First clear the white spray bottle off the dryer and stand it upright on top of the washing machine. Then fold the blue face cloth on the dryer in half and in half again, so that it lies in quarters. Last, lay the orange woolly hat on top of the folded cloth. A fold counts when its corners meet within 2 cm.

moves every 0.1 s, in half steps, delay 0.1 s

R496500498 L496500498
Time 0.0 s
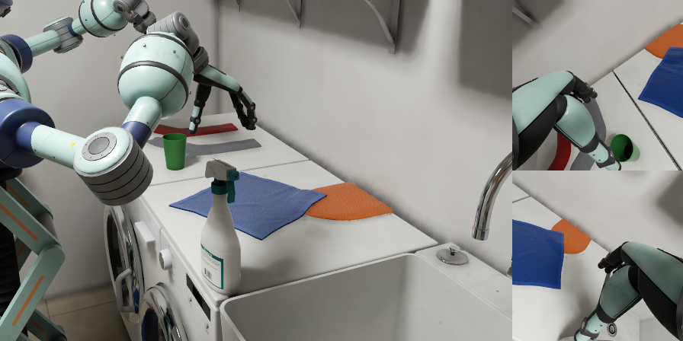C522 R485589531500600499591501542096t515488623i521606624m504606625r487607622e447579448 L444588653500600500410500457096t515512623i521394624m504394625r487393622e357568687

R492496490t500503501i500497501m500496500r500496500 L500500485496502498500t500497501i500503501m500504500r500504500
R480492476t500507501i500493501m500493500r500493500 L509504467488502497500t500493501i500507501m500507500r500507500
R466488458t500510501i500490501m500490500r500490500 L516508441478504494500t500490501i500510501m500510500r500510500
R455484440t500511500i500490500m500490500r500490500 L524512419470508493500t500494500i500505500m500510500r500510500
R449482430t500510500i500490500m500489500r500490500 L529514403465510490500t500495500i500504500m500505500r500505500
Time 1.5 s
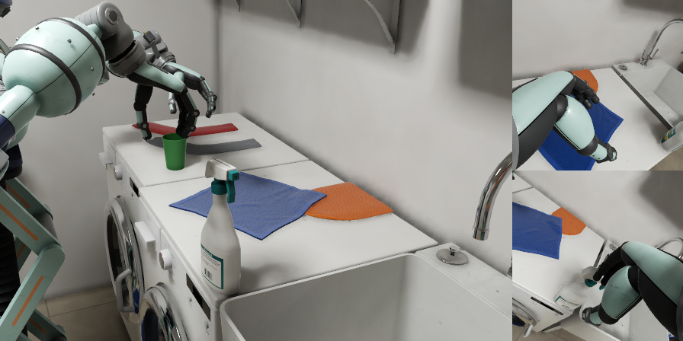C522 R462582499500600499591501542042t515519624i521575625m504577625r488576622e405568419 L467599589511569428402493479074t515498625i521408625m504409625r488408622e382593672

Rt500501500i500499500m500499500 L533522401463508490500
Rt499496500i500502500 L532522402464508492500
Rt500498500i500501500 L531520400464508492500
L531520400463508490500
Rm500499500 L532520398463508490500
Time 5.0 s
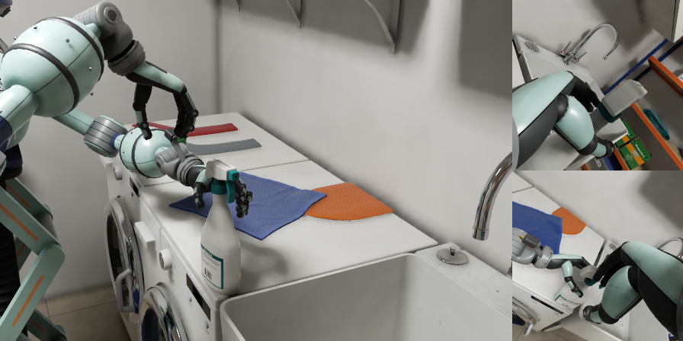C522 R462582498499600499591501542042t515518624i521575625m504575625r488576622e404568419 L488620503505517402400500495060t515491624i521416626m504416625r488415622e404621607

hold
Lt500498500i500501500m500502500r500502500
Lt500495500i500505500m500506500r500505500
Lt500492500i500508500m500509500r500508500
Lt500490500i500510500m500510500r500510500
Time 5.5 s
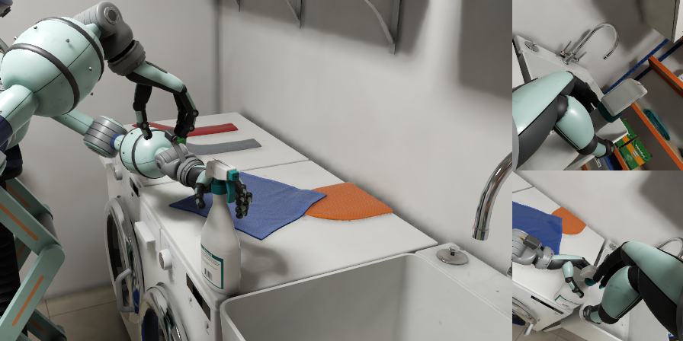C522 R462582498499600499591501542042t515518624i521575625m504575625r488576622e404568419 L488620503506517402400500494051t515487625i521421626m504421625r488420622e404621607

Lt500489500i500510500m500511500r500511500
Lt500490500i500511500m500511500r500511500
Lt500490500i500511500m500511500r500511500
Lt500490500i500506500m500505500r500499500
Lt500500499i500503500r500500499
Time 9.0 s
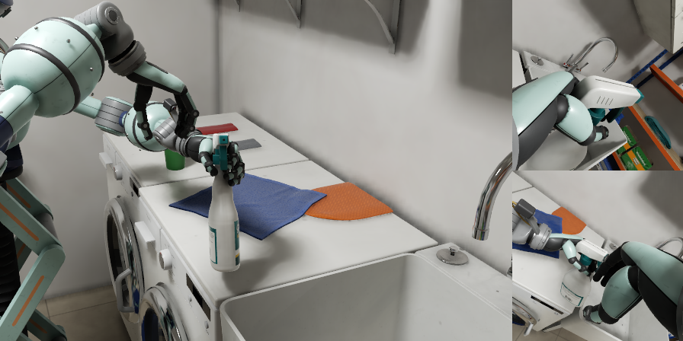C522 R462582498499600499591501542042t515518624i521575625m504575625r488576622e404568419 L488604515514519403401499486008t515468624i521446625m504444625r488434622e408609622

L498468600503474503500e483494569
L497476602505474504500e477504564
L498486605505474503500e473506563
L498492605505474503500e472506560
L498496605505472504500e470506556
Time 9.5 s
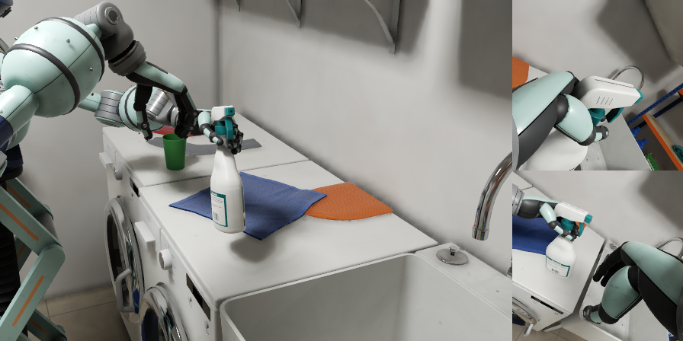C522 R462582498499600499591501542042t515518624i521575625m504575625r488576622e405568419 L490599543536524410407497462008t515468624i521446625m504444625r488434622e402610639

L499496603503472503500e471500553
L501496604504472502500e470498550
L501496604505474504500e471496548
L498496605505474504500e471496544
L499494603505472504500e472494542
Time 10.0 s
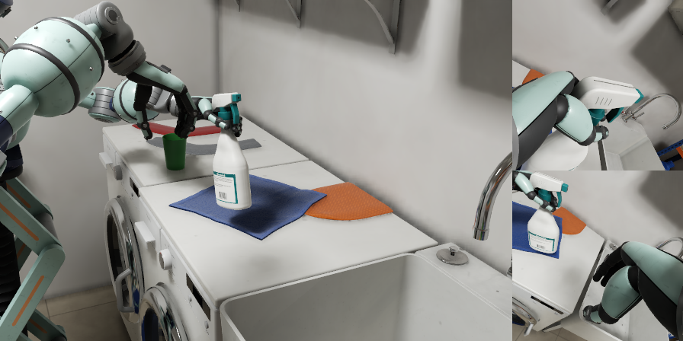C522 R462582498499600499591501542042t515518624i521575625m504575625r488576622e404568419 L491599572556528422420496441008t515468624i521445625m504444625r488433623e394611653

L499496603505472504500e473492538
L499494603505472503500e474490537
L499494603505474503500e476490533
L501492602505474504500e478488529
L501494602505472504500e479488526
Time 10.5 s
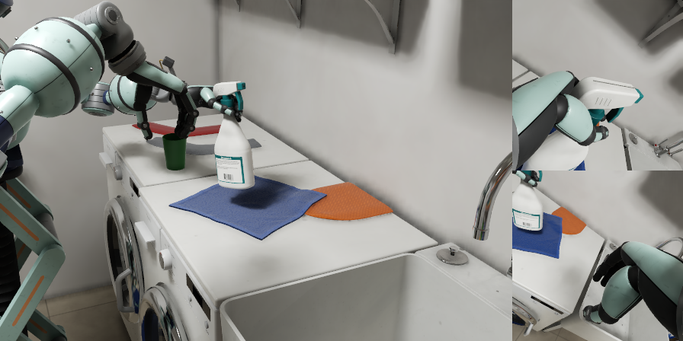C522 R462582498499600499591501542042t515518624i521575625m504575625r488576622e405568419 L492599600572533439437496423008t515468624i521445625m504444625r488433623e386609663

L500494601505472504500e480488524
L500494601505472504500e484488521
L501494604505472504500e485488519
L501494602505472503500e488488516
L500494601505472503500e490490513
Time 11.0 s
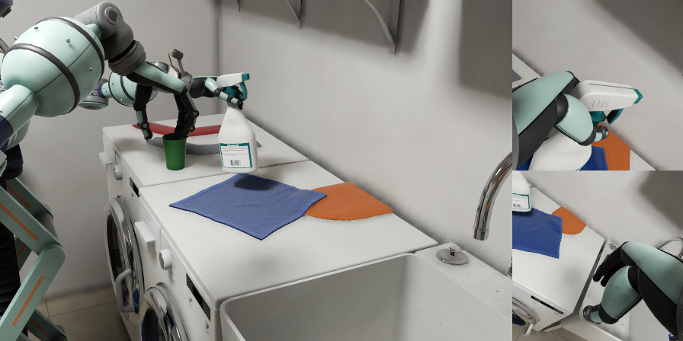C522 R462582498499600499591501542042t515518624i521575625m504575625r488576622e404568419 L494599628584538461459497409012t514470625i521443626m504443625r488435622e379606670

L501500602505472504500e494490508
L501488602505474503500t505493499e497486507
L500494601505478504500e496486509
L499496603503482503500e492486512
L501500604502490501500e485492513
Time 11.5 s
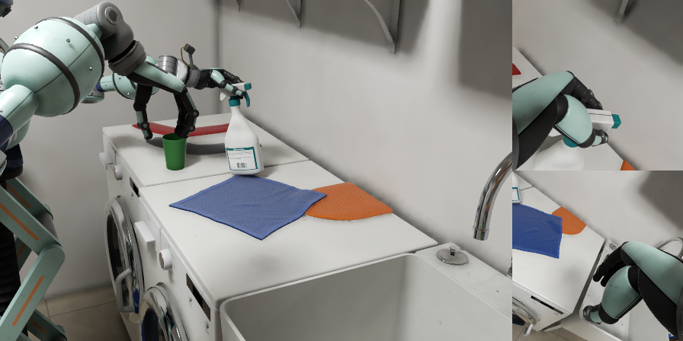C522 R462582498499600499591501542042t515518624i521575625m504575625r488576622e404568419 L495600656589542481479500402018t511474625i521440627m504441626r488435622e375603674

L502510600e483496512
L499524588e485502509
L497536569e493508501
L496550547e501516494
L498554532e507518490
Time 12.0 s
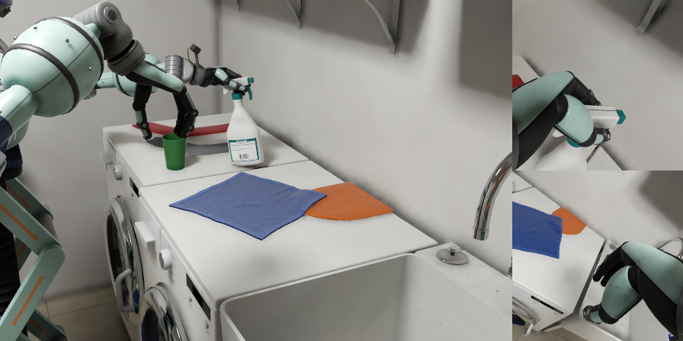C522 R461582498500600499591501542042t515518624i521575625m504575625r488576622e404568419 L496606678589542482480500402011t516469625i521442626m504443625r488436622e368603678

L499542522e509516489
L496534514t498499500m500501500e512514488
L497516503e517510488
Le518504489
hold
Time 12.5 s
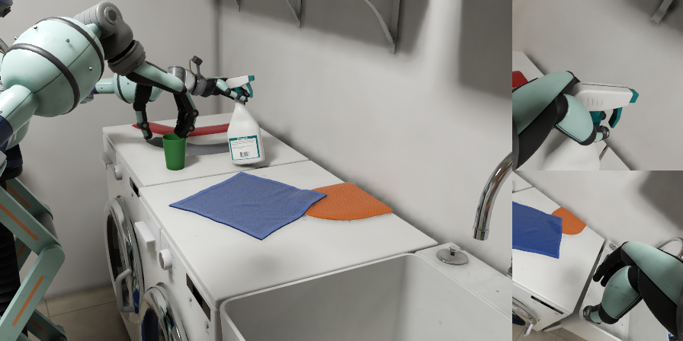C522 R461582498499600499591501542042t515518624i521575625m504575625r488576622e405568419 L496613681589542482480500402010t516469625i521443626m504443625r488436622e367606678

hold
L497500501510498507500
L496496500517496515500
L496494498523496517500
L496492498523496517500
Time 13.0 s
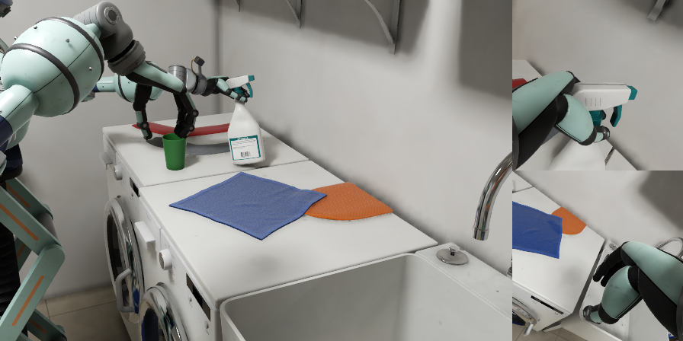C522 R462582498499600499591501542042t515518624i521575625m504575625r488576622e404568419 L496613682586550488482509402011t516470625i521443626m504443625r488436622e369603677

L496492498518496513500
L496494500513498510500
L496504500
L496512500
L496520498
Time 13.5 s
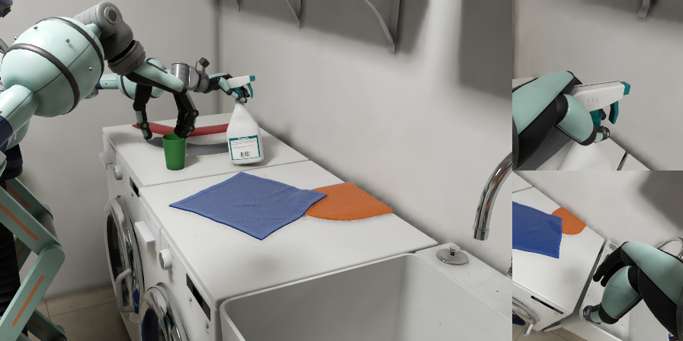C522 R461582498500600499591501542042t515518624i521575625m504575625r488576622e404568419 L496613682582558495482517403011t516470625i521443626m504443625r488436622e371602677

L496522498e517508488
L499522497e517506488
L501520498500500500500e517506488
hold
hold
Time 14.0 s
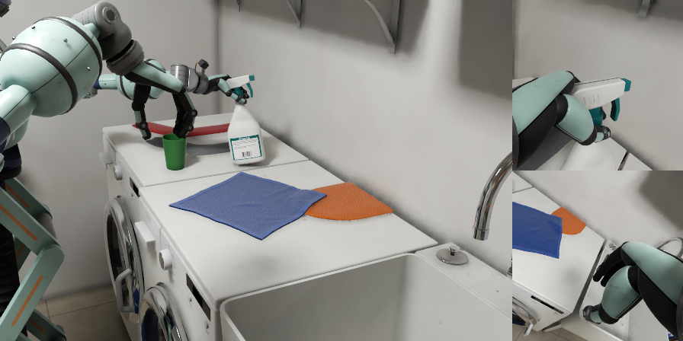C522 R461582498500600499591501542042t515518624i521575625m504575625r488576622e404568419 L496614682581558496482518403012t518470625i521443626m504443625r488436622e371601677

L498500499
L498484499
L493472506
L486464511
L480468515
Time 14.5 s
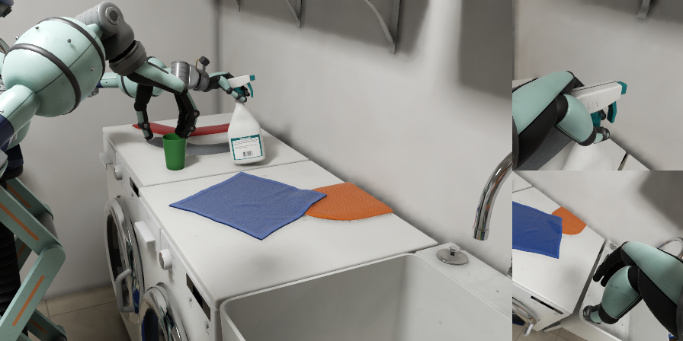C522 R462582498499600499591501542042t515518624i521575625m504575625r488576622e404568419 L495611683581558495482517403012t515471625i521444625m504443625r488436622e370600678

L482474516
L487486509
hold
hold
hold
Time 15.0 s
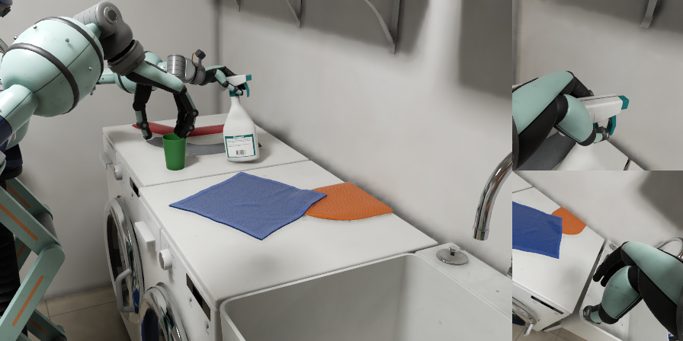C522 R462582498499600499591501542042t515518624i521575625m504575625r488576622e404568419 L493608686582558495482517403012t515470625i521443626m504443625r488436622e368599679

L505500489504500506500
L515500481508500510500
L524500476511500514500
L526502477511500514500e556488469
L521502479510500511500e551488471
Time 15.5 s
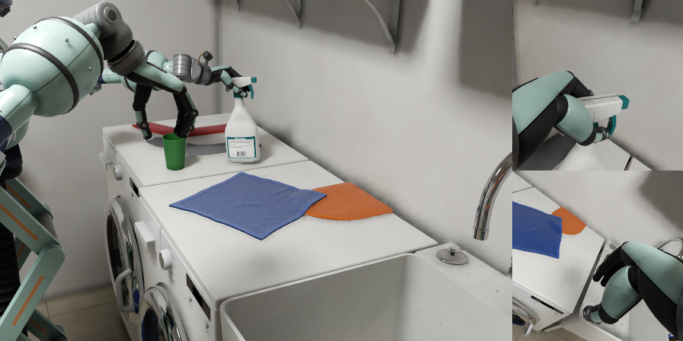C522 R462582498499600499591501542042t515518624i521575625m504575625r488576622e404568419 L498609682576565499480522404012t515470625i521443626m504443625r488436622e375597676

L514504484507500508500i500501500e543492474
L504502491t500499500
L500500496501500503500t500501500i500500499m500499500
Li500500499r500499500
Lt499502500i500499500m500499500r500498500
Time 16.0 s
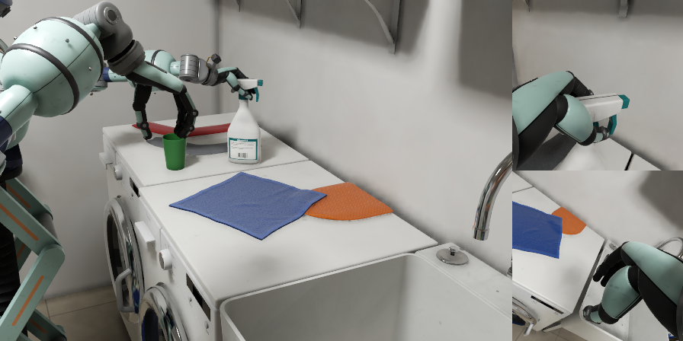C522 R461582498500600499591501542042t515518624i521575625m504575625r488576622e404568419 L501609680573568502479524405013t515470625i521442625m504442626r488436622e379595674

Li500498501m500499500
Lt500504500i500497501m500497500r500496500
Lt500505499i500492499m500491499r500494500
Lt500507499i500490499m500487499r500491500
Lt500508500i500488500m500487499r500490500
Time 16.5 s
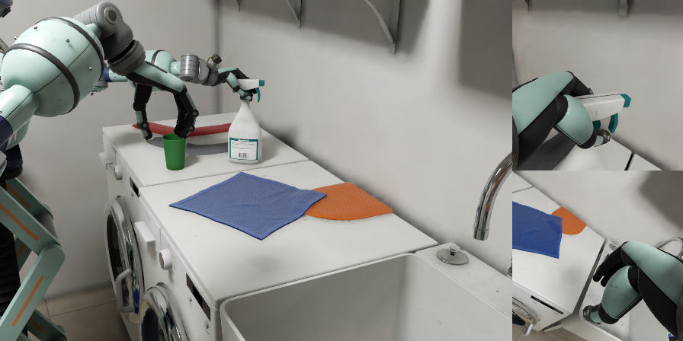C522 R462582498499600499591501542042t515518624i521575625m504575625r488576622e404568419 L501610680573568502479524405028t515476624i521434625m504432625r488428622e379595674

Lt500510500i500489500m500490500r500490500
L496498498t500510500i500489500m500491500r500490500
Lt500511500i500489500m500491501r500489500
Lt500511500i499489500m500490500r500489500
Lt500511500i499490500m500490500r500489499
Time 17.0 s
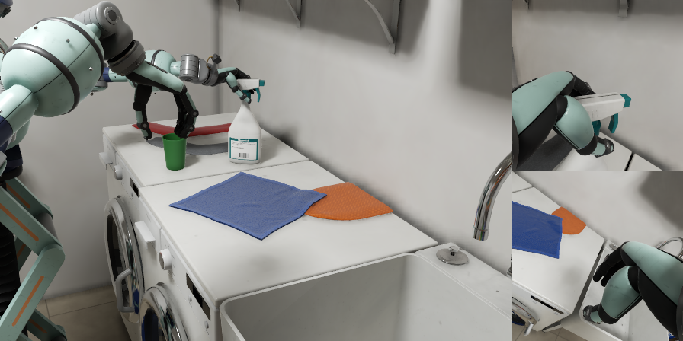C522 R462582498499600499591501542042t515518624i521575625m504575625r488576622e404568419 L501610680573568502479524405061t515492625i521416626m504416625r488411622e379595674

Li500493500m500492500
Lt500503500i500496500r500497500
Lr500501500
Lr500503500
hold
Lr500502500
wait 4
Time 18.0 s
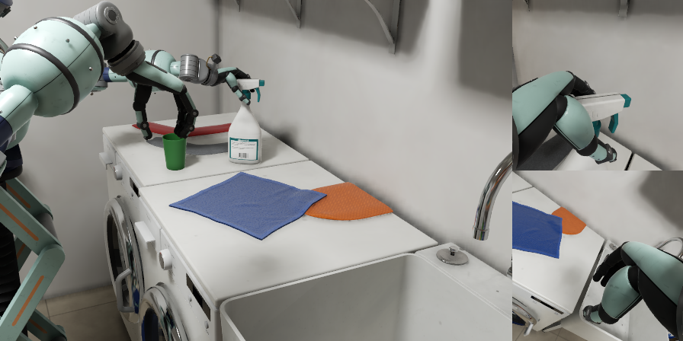C522 R462582498499600499591501542042t515518624i521575625m504575625r488576622e404568419 L501610680573568502479524405075t515498625i521409626m504408625r488407621e379595674

L498498499
hold
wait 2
L478490501
L454482505
L425474510
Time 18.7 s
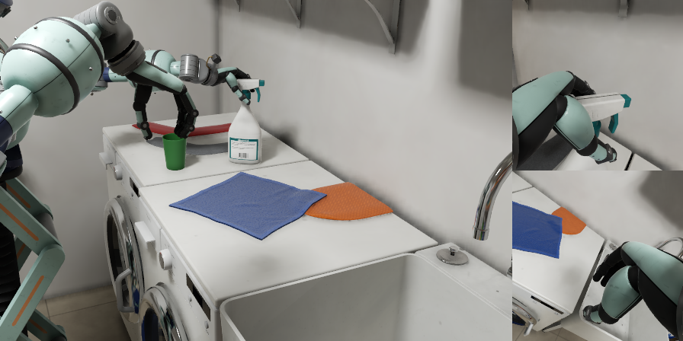C522 R462582498499600499591501542042t515518624i521575625m504575625r488576622e404568419 L499609680573568502479524405075t515498625i521409626m504408625r488407621e376595676

R496500500 L406466512e442492535
R506510511501496498500 L397464512502502505500e437478537
R517522525501492498500 L399466504501504512500i500501500m500502500r500502500
R532538541500490500500 L410482476502508519500t500496500i500505500m500505500r500506500
R541550554500488500500 L426500446504510524500t500493500i500508500m500508500r500509500
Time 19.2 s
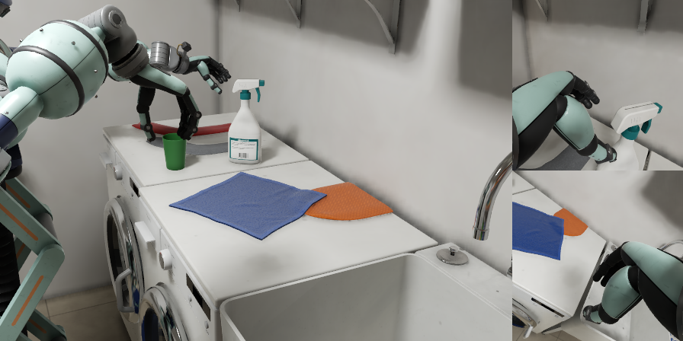C522 R464585502500600499589500545042t515518624i521575625m504575625r488576622e410569421 L474601682570572501477524406074t515498625i521409625m504409625r488409621e357591686

R547556561501484498500 L453518421505510527500t500490500i500510500m500510500r500510500
R547554561501484498500 L476530408504508526500t500490500i500510500m500511500r500510500e550498483
R545554560503486499500 L489536400504508526500t500490500i500505500m500505500r500505500
R545554560503486499500 L491538399504510524500t500497500i500505500m500505500r500504500
R542554561502484496500 L491538399504510524500t500497500
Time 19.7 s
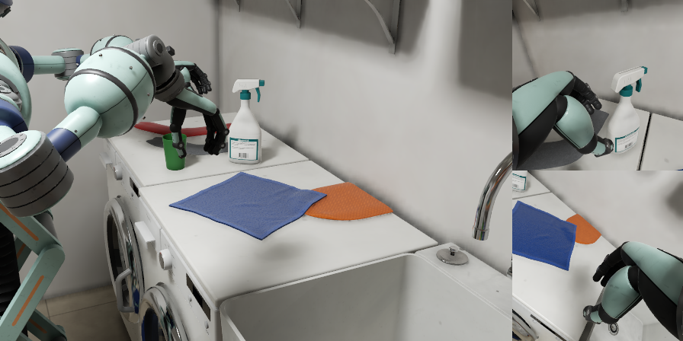C522 R477599518500600500583500556042t515518624i521575625m504575625r488576622e428577430 L465608660552585499464521409047t515484625i521422626m504422626r488422621e365590683

R544554562502484496500 L489538400504510524500i500502500m500501500
R544552562501486498500e566544561 L491538401505510527500t501490498i500505499m500503499e576508454
R544552562501486498500 L491538399505508527500t500498500i500501500m500501500e576508449
R545552560502484496500 L493538400504508524500i500499500e574510444
R543556559503484499500 L491540401504508524500m500499500e569514441
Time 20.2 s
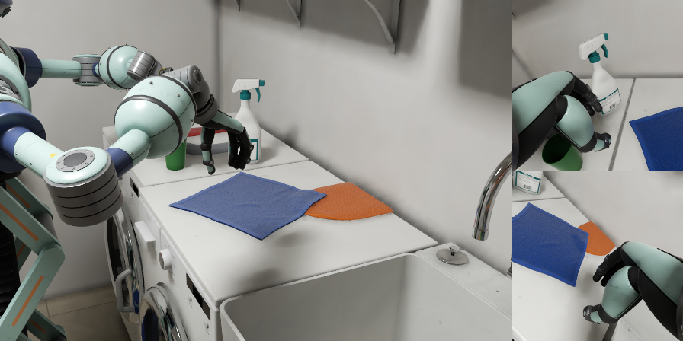C522 R489614535501600500574499567042t515518624i521575625m504575625r488576622e442586443 L463619635532595500453516413038t515479624i521426625m504425625r488424621e383593672

R542554561503486499500 L491540401504510524500e568500439
R544554562501486498500 L491540399504510524500e568474439
R541556559502486496500 L492540402504508524500e567454436
R539562553502486496500 L492542404504508524500e562452432
R530572545503488499500 L490554412502508519500e553458432
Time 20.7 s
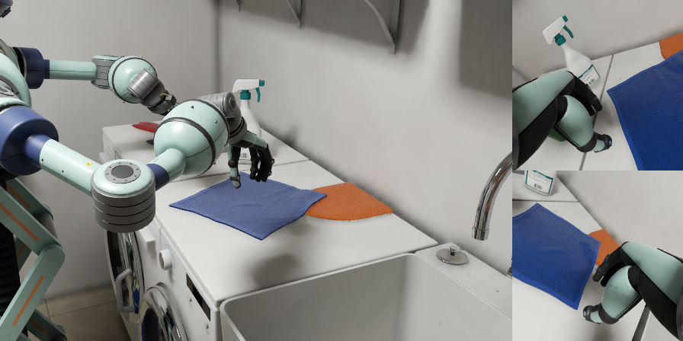C522 R501629552502600502564498577042t515518624i521575625m504575625r488576622e450596458 L461630609510599502443508418041t515481625i521425625m504425625r488424621e400585655

R522580534503492499500 L490566425502506514500e543480436
R512576521501496498500 L493570448e525516454
R507564510 L495566469e511538472
R501548503 L495554487e502538486
R498532499 L496538494e499528493
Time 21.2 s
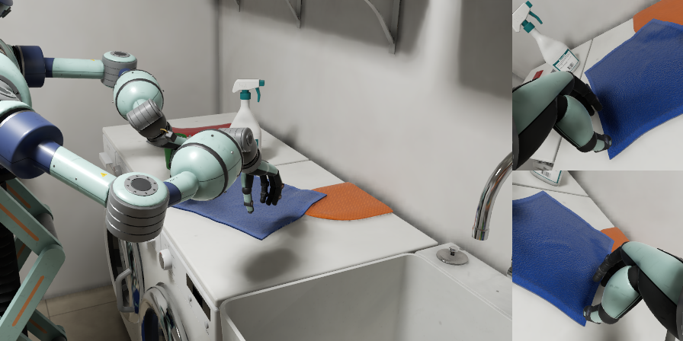C522 R506648558502600502559497580042t515518624i521575625m504575625r488576622e451603463 L459648595502600503440504420041t515481625i521425625m504425625r488424621e407587644

R496518498 L495520496e499516497
R496504498
L498498499
hold
hold
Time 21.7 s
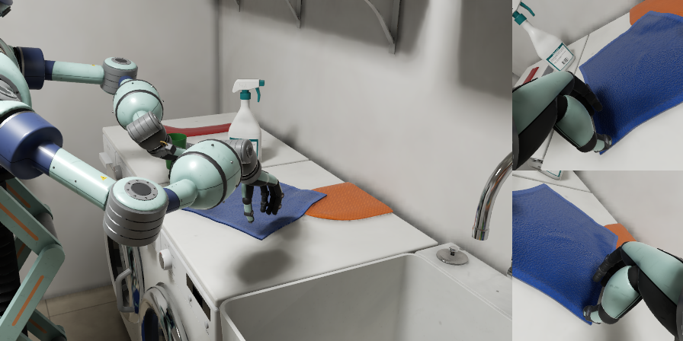C522 R506652558502600503560497580042t515518624i521575625m504575625r488576622e451605463 L459651594502600503440504420041t515481625i521425625m504425625r488424621e406589644

hold
R497496501 L496498498
hold
hold
hold
R496524498 L498524499
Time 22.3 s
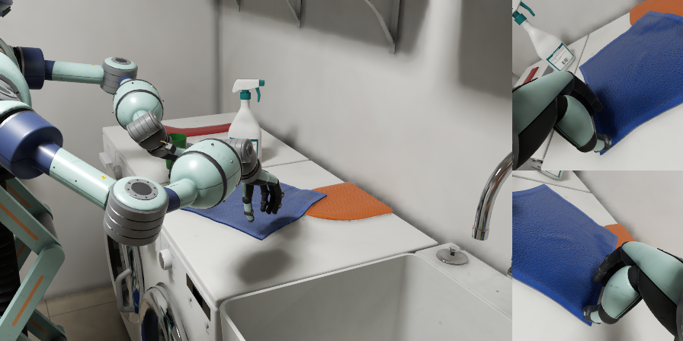C522 R506652559502600503560497580042t515518624i521575625m504575625r488576622e451605464 L459651594502600503440504420041t515481625i521425625m504425625r488424621e406589644

R496548498 L500548500
R495556497 L499554502
R496544498 L499544502
R496532498 L497532501
R496522498 L496522498e501510494
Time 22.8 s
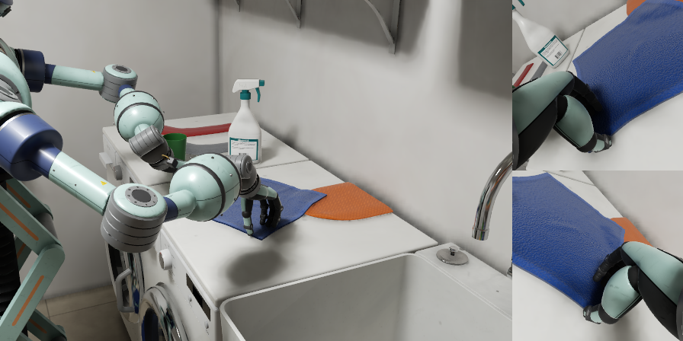C522 R506662559502600503560496580042t515517624i521575625m504575625r488576622e449609464 L460662595502600503440504420041t514481625i521425625m504425625r488424621e406595643

Rt500501500m500501500 L496522500
R497522497 Lt500502500
Rt501500501
Rm500501501 Lt500503500
Rt501501501i500499500m500499501r500498500 Lt500501501i500501500m500501501r500501500
